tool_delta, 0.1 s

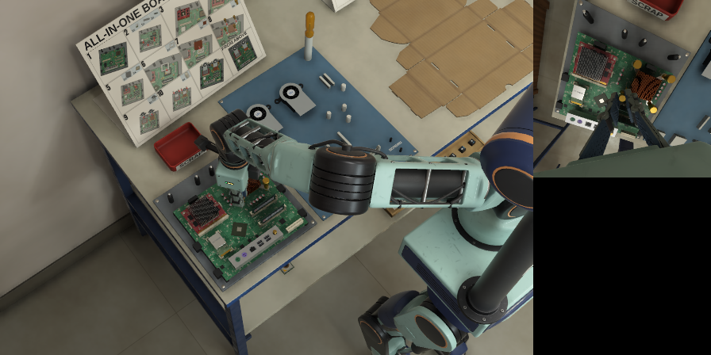R -86 1449 718, 0 100 1, 26 -1 97, 15. Base. Camera 1521, -2 88 47, 100 2 0

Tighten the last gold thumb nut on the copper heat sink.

R501503499500501507485 B500500500
